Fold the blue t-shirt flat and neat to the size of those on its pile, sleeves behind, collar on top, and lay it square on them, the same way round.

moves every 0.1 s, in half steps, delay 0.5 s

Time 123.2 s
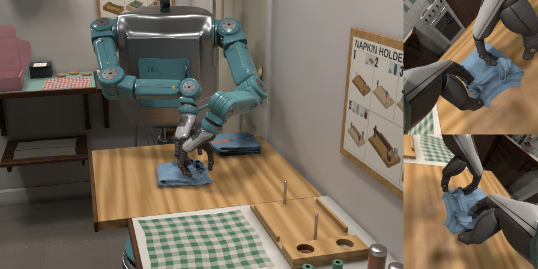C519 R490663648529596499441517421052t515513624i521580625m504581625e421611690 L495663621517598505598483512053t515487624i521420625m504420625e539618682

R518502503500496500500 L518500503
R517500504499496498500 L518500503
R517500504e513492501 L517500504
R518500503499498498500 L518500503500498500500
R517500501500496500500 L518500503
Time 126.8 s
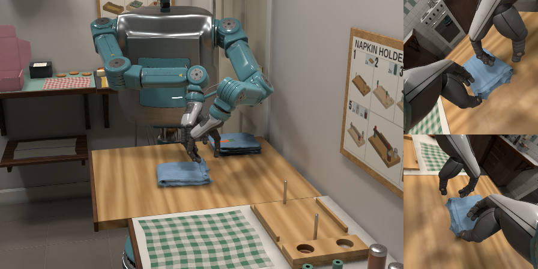C519 R495652647529596497438517424039t515520625i521574626m504574626e426602688 L501652622517598508598483509040t515480624i521426625m504426625e544615681

B502501467
R501500502 B500500485
hold
hold
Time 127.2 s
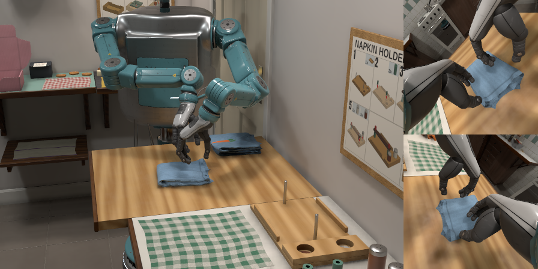C519 R483652644529596494431517430039t515520625i521574626m504574626e419602691 L487652619517598507598483500040t515481624i521426625m504426625e536615673

hold
hold
hold
L500500500
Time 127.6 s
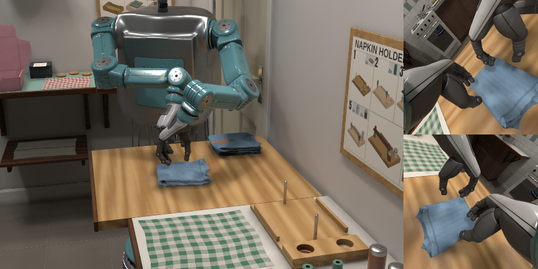C519 R476652642528596493427517434039t515520625i521574626m504574626e415602693 L478652617518598506598482494040t515481624i521426625m504426625e530615668

hold
hold
R492502498500504500500 L491504501502502499500
R483506499503506501500 L483506499502504499500
R475510497503508501500 L475510497502504499500
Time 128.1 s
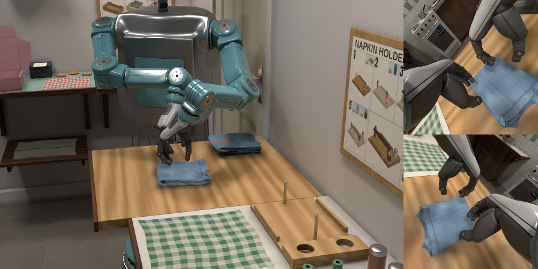C519 R476652642528596493427517434039t515520625i521574626m504574626e415602693 L479652617518598506598483494040t515481624i521426625m504426625e530615668

R473512496503510501500e486498497 L472512497504504500500
R473516496503512501500e485490495 L469516501504506500500
R471518495503512501500e485494495 L471518500503506498500
R469520496503512501500 L471522500503506498500
R472522497503512501500 L471524500504506500500
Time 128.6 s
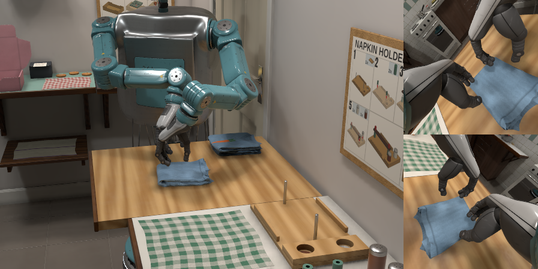C519 R474653642528596493425517436039t515520625i521574626m504574626e413603693 L476653617518598506598482492040t515481624i521426625m504426625e527614667

R475524497503510501500 L475524497503506501500
R477524498503508501500 L477522498502504499500
R480522499503508501500 L483522499502504499500
R484520498501508502500 L486518500
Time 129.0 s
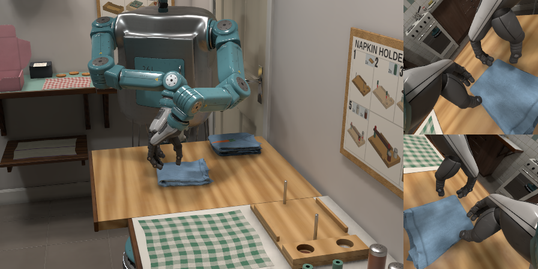C519 R468657641527596492420518443039t515520625i521574626m504574626e410603693 L470657617520598509597481488040t515481624i521426625m504426625e519612666

R492512498500504500500 L493510500
hold
L500500500
R500500500 L500502500502500499500
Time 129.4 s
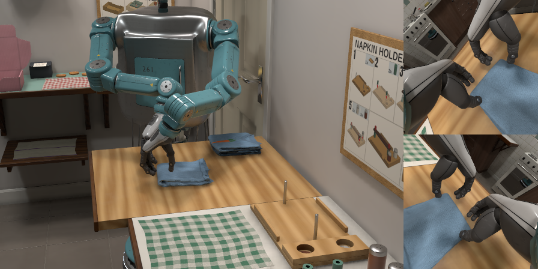C519 R463662641526596492416519450039t515520625i521574626m504574626e408605693 L465662617521597510597481483040t515481624i521426625m504426625e512610665

hold
hold
hold
R500504500 L500502500
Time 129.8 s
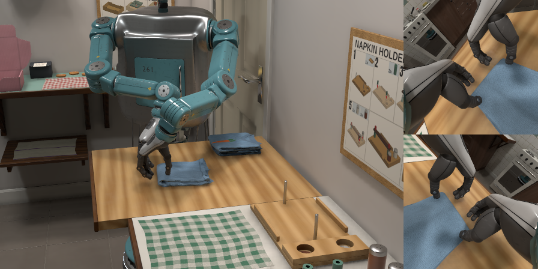C519 R461664641526596492414519452039t515520625i521574626m504574626e408606694 L463664617521597510597481483040t515481624i521426625m504426625e511610665

R499508498 L499508498
R501512497 L499512498
R501512497 L501512497
R501512497 L501512497
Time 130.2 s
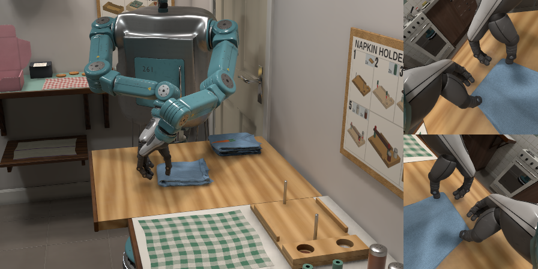C519 R461664641526596492414519452039t515520625i521574626m504574626e408606694 L463664617521597511597481482040t515481624i521426625m504426625e510610665

R499514498 L499512498
R500512500 L499512498
R500510500 L499510498
L500506500
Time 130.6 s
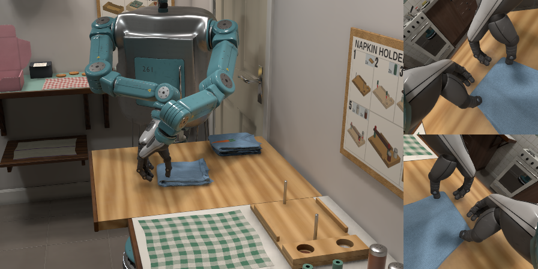C519 R461666640526596492414519452039t515520625i521574626m504574626e409607694 L463666617521597511597481482040t515481624i521426625m504426625e509609665

L500502500
hold
hold
hold
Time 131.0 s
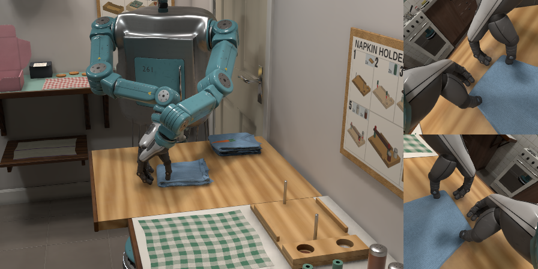C519 R461668640526596492414519452039t515520625i521574626m504574626e409608695 L463668616521597511597481482040t515481624i521426625m504426625e508609665

R503500501t500507500i500494500m500494500 L502500499t500495500i500505500m500505500
R506502501 L506500498
R506502501t500506500i500493500m500494500 L508502497i500505500m500505500
R504502502t500505500i500493500m500494500 L507502500t500496500i500505500m500505500
R505500504t500505500i500493500m500494500 L506502498i500505500m500505500
R505500504t500505500i500493500m500494500 L506502498t500497500i500505500m500505500
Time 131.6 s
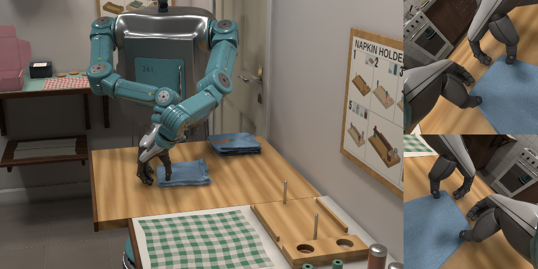C519 R461669640526596492414519452039t515520625i521574626m504574626e409608695 L463669616521597511597481482039t515480624i521426625m504426625e508609665

R505502504t500505499i500493499m500494499 L506500498t500497500i500505500m500505500
R504502502t500506499i500492499m500494499 L506500498t500496500i500505500m500505500
R506502501t500506500i500493500m500494500 L507502500i500505500m500505500
R507502503i500494500 L507502500t499496500i500506500m500505500
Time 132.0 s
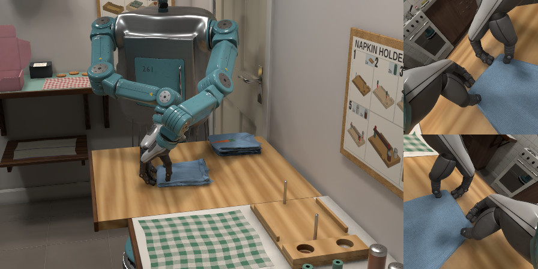C519 R462669640526596492414519452022t515528625i521565626m504565626e410608695 L465669616521597511597481482027t515475624i521433625m504433625e509609665

R505502504t500505500i500493499m500495500 L506502498t499496500i500506500m500505500
R505502504t500507499i500492498m500494499 L506502498t499496500i500507500m500506500
Rt499505499i500492498m500493499 Lt500495500i500507499m500506499
Rt499503499i499496499m500493499 Lt500494500i500509499m500507500
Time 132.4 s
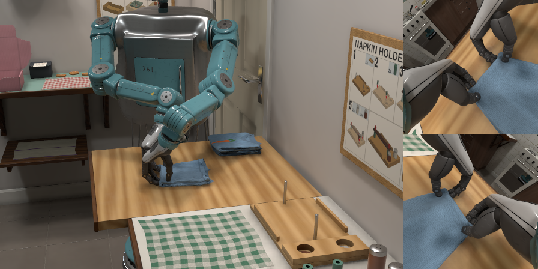C519 R463669641526596492414519452009t515533624i521557626m505558625e411608695 L466669616521597511597481483017t516471624i521439626m504439625e509609665

Rt499506499i499495499m500497499 L502502499t499493499i500508498m500506499
Rt501520494i498488495m500494496 Lt499497499m500507499
Rt503532487i497479491m500490494 Lt500484495i498511496m501506497
Rt504540480i496473487m501487492 Lt502471489i497519492m501510494
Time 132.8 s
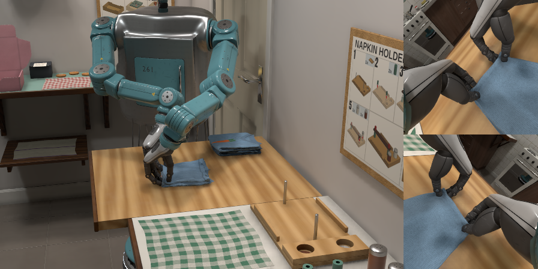C519 R464669641526596492414519452005t516534626i522554627m504554626e412609695 L467669616521597511597481482009t516469625i521444627m504445626e510610665

Lt504461482i497525487m501513492
Rm502487493
hold
hold
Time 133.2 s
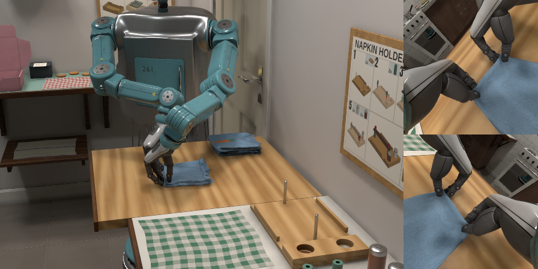C519 R464669641526596492414519452003t516534626i522553626m504552626e412609695 L467669616521597511597481483005t516468625i522448626m504449627e510610665

Rt504540480i496474487
Li497525487
Lt504462482
R501500502
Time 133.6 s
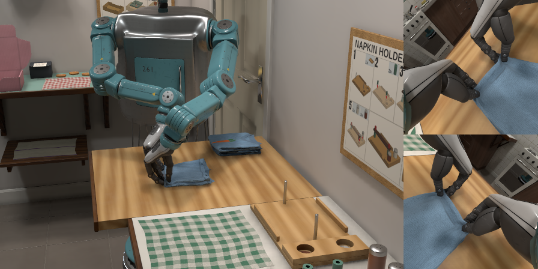C519 R464669642526596492414519452001t516535626i522551626m503551626e412609695 L467669616521597511597481482002t516466625i521449626m507450626e510610665

R503496501 L502496499
R503488501 L504490500
R503482501 L504482500
R504478502e503484493 L504478500
R506476501 L504474500
R506474501499500503500 L504472500499500503500
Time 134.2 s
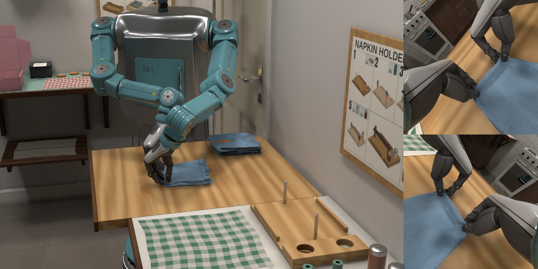C519 R464669642526596492414519452001t516535626i522551626m502551626e412608695 L467669616521597511597481482002t516466625i522449626m507450626e510610665

R506474501 L504472500
R506472501 L504472500
R506472501500502500500 L503472501
R506472501 L504472500
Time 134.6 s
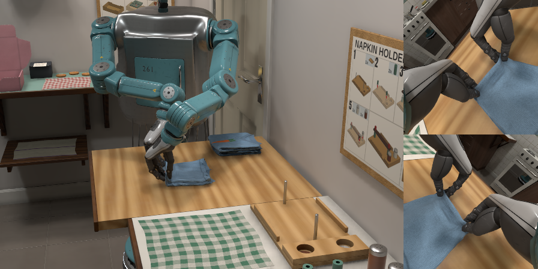C519 R465664642526596492414519452001t516535626i522551626m502550626e412606694 L468664616521597511597481482001t516466625i522449626m507450626e513609665

R504474502 L504472500
R504478502 L504474500
R503480501e500482493 L503478501501500502500
R504484500e502480492 L502482499
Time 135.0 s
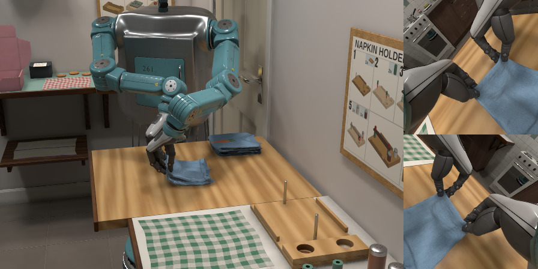C519 R466659642525597491414518452001t516535626i522551626m502550626e413603693 L469659616520597511597482483001t516466625i522449626m507450626e515609665

R503490501 L502488499
hold
hold
L499500498
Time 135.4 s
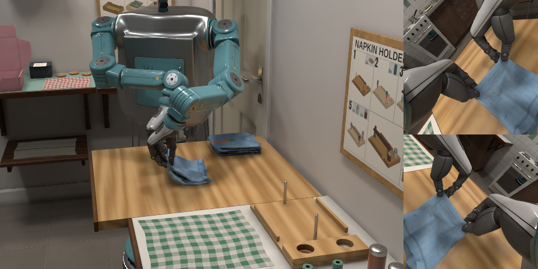C519 R467654642524597491414518453001t516535626i522551626m502550626e413601693 L470654616520597511597482482001t516466625i522449626m507450626e517609664

hold
hold
L500498500
R500490500498500501500e506510510 L500488500e499490503
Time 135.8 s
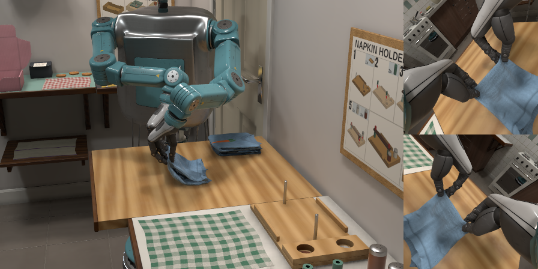C519 R467652642525597491414518453001t516535626i522551626m502550626e413599692 L470652616519597511597483482001t516466625i522449626m507450626e517608664

R501472502e512514523 L500472500498500501500e494472506
R501456502e519506530 L500456500e488456510
R499448503e522498531 L501448502e485448510
R498450501e521490529 L500450500e485446507
R500456500e522484526 L499456498e485446507
